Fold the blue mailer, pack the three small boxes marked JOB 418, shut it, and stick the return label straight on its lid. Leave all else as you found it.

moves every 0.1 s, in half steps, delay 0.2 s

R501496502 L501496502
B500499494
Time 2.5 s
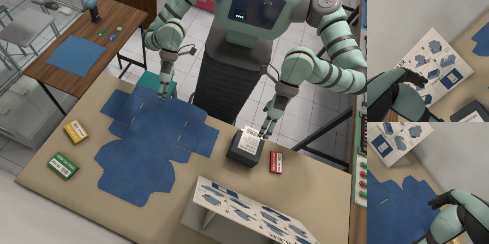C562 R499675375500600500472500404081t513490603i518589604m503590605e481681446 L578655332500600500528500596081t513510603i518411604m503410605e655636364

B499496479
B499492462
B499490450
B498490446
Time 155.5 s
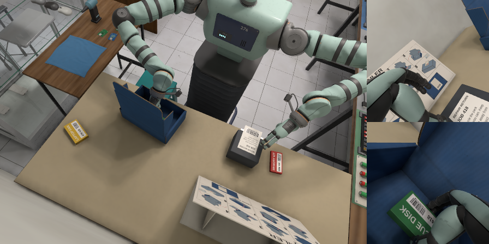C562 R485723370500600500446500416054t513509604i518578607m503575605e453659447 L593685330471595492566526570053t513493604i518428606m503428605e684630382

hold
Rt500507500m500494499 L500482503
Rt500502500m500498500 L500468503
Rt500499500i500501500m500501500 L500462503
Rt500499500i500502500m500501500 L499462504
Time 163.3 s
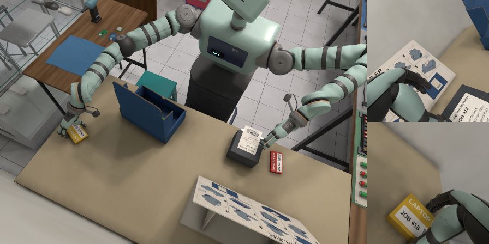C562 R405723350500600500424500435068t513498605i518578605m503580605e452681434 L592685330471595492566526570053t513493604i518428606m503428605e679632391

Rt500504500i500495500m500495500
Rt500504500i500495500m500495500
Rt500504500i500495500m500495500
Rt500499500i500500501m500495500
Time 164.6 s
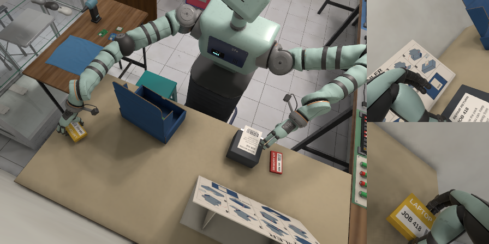C562 R405717349500600500424500435053t512504605i518569605m503570605e452679434 L592685329471595492566526570053t513493604i518428606m503428605e679632391

R503460503
hold
R500496503
hold
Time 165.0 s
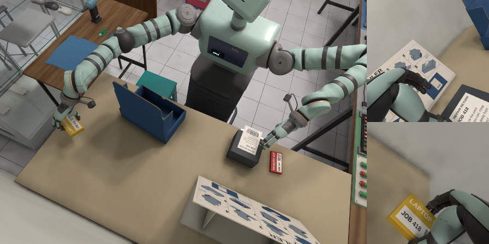C562 R405706350500600500424500435053t512504605i518569606m503570605e452674433 L592685330471595492566526570053t513493604i518428606m503428605e679632391

R506496508e497494506
R526490537500496500500
R547482570500490500500
R558480588500488500500
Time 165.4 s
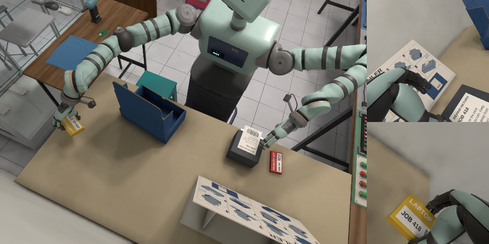C562 R406706351500600500425499434053t512504605i518569606m503570605e451673434 L592685329471595492566526570053t513493604i518428606m503428605e679632391

R560480592501488499500
R560482589501488499500t502511500i499493499
R561482585500490497500
R561480585501490496500
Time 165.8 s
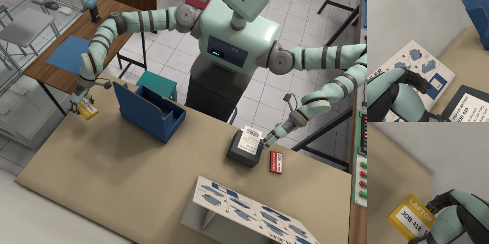C562 R418703369498600499431498428053t512504605i518569606m503570605e443672457 L592685330471595492566526570053t513493604i518428606m503428605e679632391

R559480586503488497500
R558480588501488499500
R559480586501488499500
R559480586501488499500t499511500
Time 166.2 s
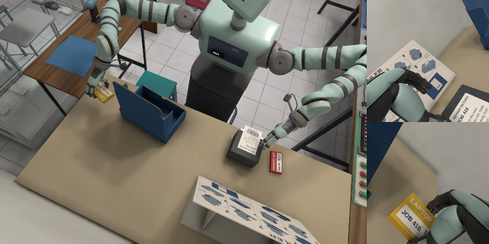C562 R431699387499600499437499423053t514504605i517569605m503570605e442665478 L592685330471595492566526570053t513493604i518428606m503428605e679632391

R559482583501490499500
R563482571501490499500
R568484553501490499500
R578490512
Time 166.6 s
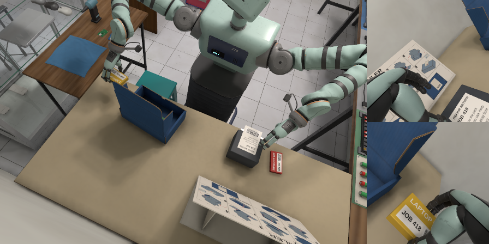C562 R444696405498600499443498418053t513504605i517569605m503570605e449649498 L592685330471595492566526570053t513493604i518428606m503428605e679632391

R586496470503498497500
R585500448e433588401
R581498441499500499500e449582375
R578498435
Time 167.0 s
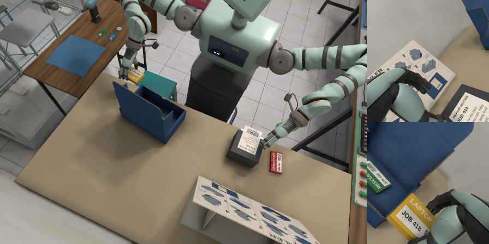C562 R462695405500600500446500416053t513504605i517569605m503570605e450649498 L592685330471595492566526570053t513493604i518428606m503428605e679633391

R572502430
R561508423
R551518420
R534532420
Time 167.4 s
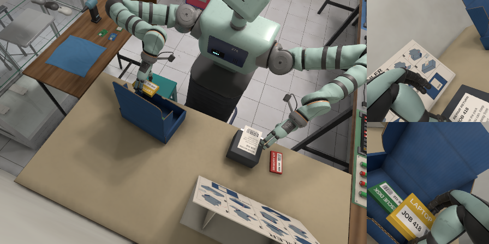C562 R478696389500600500446500416053t513504605i517569605m503570605e442663469 L592685330471595492566526570053t513493604i518428606m503428605e679632391

R519548425
R507572450
R502586477
R498564496
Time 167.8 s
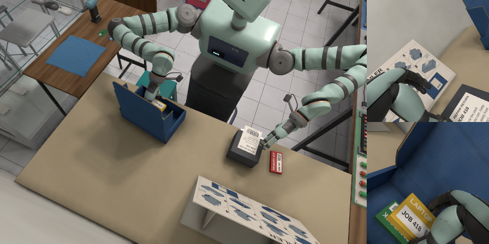C562 R485705372500600500446500416053t513504605i517569605m503570605e446671447 L592685329471595492566526570053t513493604i518428606m503428605e679632391

R497534503
R499520504
R499516501
R499510501
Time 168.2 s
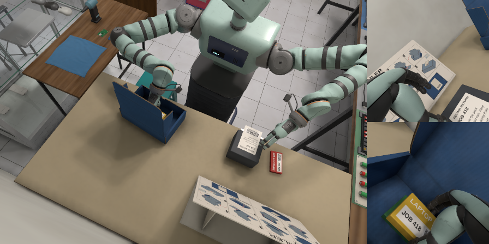C562 R485717370500600500446500416053t513504605i517569605m503570605e447681445 L592685330471595492566526570053t513493604i518428606m503428605e679632391

hold
hold
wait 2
R499496504
R499496507
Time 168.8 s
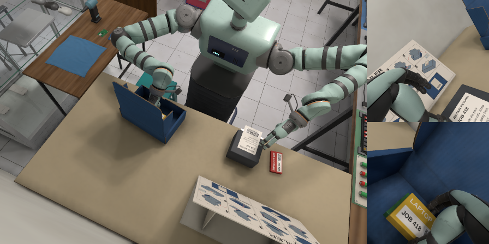C562 R485719370500600500446499416053t513504605i517569605m503570605e447683446 L592685329471595492566526570053t513493604i518428606m503428605e679632391

R502496507
R502496504
hold
hold
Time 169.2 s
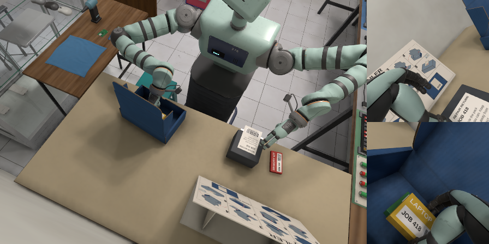C562 R485719371500600500446499416053t513504605i517569605m503570605e447682446 L592685329471595492566526570053t513493604i518428606m503428605e679632391

Rt500505500i500496500m500498500 L509504502494514495500t500506500i500494499m500494500
Rt500499500i500499500m500499500 L516512501491528489500t500512500i500489499m500488500
Ri500501500m500501500 L517516499489532488500t500516499i500487499m500484500
Rt500499500i500502500m500502500 L518516498489532488500
Rt500499500i500503500m500503500 L518516501488532486500i500493499
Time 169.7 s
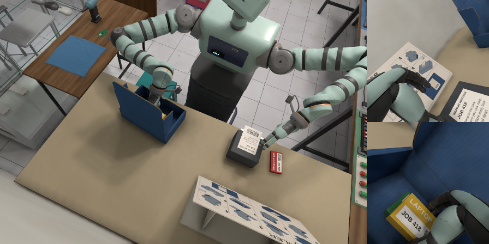C562 R484719371500600499446499416054t513502605i517569605m503570605e447682446 L594687329474596492574526562064t513499604i518422605m503422605e681635390

R499490504t500498500i500503500m500503500 L517516502488534486500
R501454511t500492500i500511500m500511500 L518516501489532485500
R502420518t500491499i500513500m500513500 L518516501489532485500
R502412534500498500500t500495500 L518514501489532488500
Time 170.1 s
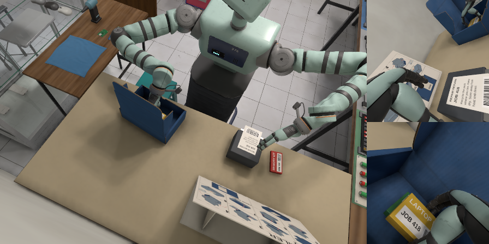C562 R485719371500600500446499416059t513500605i517572605m503573605e446682446 L598691329481597489589522539081t513510603i518411604m503411605e683640388

R500420548499494499500t500499500e486454536 L518516501489532488500
R486442560496482496500e481478572 L518516501488532486500
R472464567491472495500e479494610 L516516501489532485500
R467474570490468496500 L516514501489532485500
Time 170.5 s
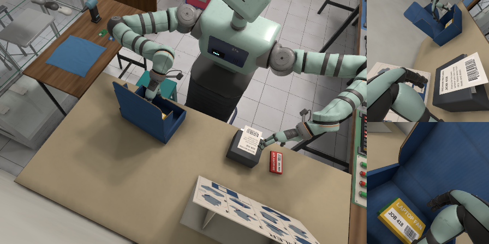C562 R485701377500600498448499415080t512492604i518585605m503585606e444670451 L602695328487598485598515514081t513510603i518410604m503411605e683643385

R464476570490468496500 L518516501489532488500
R457478569490474496500 L527522500491528489500
R451480566491484498500 L538526497492522490500
R450486558e592328613 L549534493495512493500
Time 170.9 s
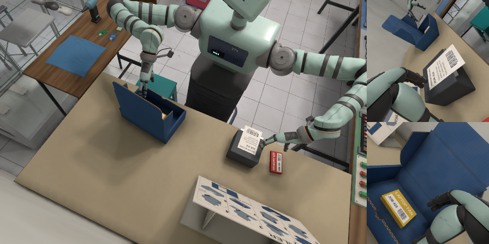C562 R478695392504600491468493405079t512493604i517585605m503585605e442666478 L606700327492598480599505488081t513510603i518410604m503411605e682644383

R451490548496502502500 L559538491
R445488542493506502500 L555536493
R444484538490506499500 L530518497
R452476524487502496500 L507502501
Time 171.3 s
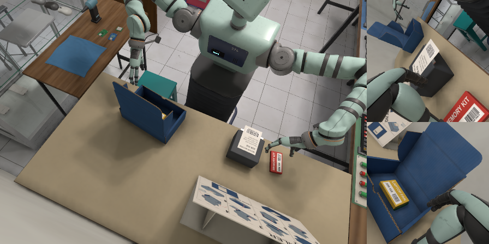C562 R467693404505599487475489404079t512493604i517585605m503585605e459635504 L616707326495597477598500478081t513510603i518410604m503411605e683644384

R478462488480492495500
R503458464478486494500
R509474476487492496500
R505490494496498499500
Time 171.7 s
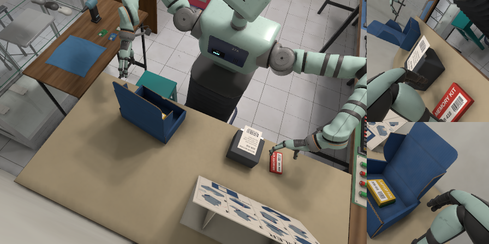C562 R459687407508597476474479406079t512493604i517585605m503585605e466631510 L620710325495597477598500478081t513510603i518410604m503411605e683644385

hold
L500496503
R500498503
hold
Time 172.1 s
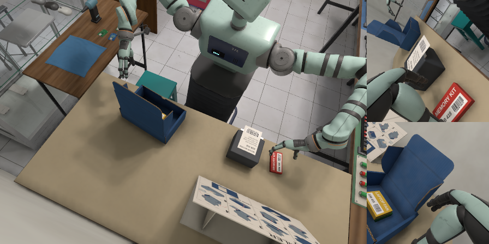C562 R460684403510595471477474406079t512493604i517585605m503585605e464634510 L620710325495597477598500478081t513510603i518410604m503411605e683644385

L500496503
hold
hold
L500532494t500499500i500501500m500502500
